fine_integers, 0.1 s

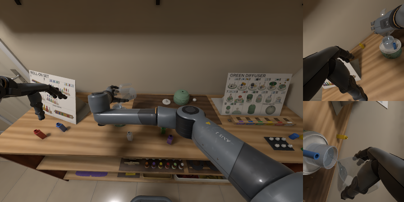R 607 201 192, 61 -53 -59, 66 76 -1, 89, tips 17 -4 124, 29 104 123, 6 99 126, -17 100 121. L 427 428 291, -1 1 -100, -100 0 1, 96, tips 17 13 122, 29 -106 123, 6 -107 125, -18 -107 121. Base. Head 2 43. Camera 133 3 604, 73 2 -68, 3 -100 0
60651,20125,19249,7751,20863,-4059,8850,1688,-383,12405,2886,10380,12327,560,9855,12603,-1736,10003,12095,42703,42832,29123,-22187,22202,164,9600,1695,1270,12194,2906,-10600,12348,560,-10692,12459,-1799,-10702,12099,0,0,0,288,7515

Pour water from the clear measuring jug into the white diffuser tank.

60619,20114,19310,7744,20838,-4063,7339,1709,2222,12643,3081,8428,12720,260,8463,12597,-1742,9974,12097,42676,42789,29154,-22184,22198,163,9600,1695,1270,12195,2906,-10600,12348,560,-10692,12459,-1799,-10702,12099,2,-1,1,284,7515
